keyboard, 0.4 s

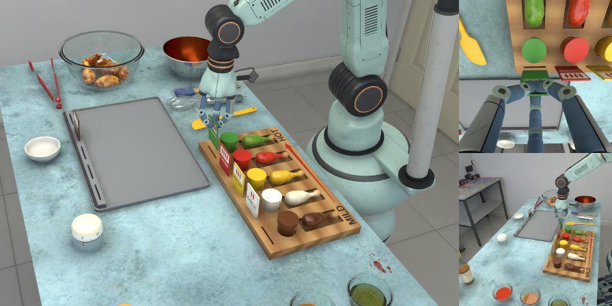R 16 757 1111, -3 100 -2, -12 -3 -99, 0, tips 0 -7 146, 6 3 146, -9 5 147. Base. Camera 871, 4 61 79, 100 -7 0

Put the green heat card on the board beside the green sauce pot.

> d1 f2
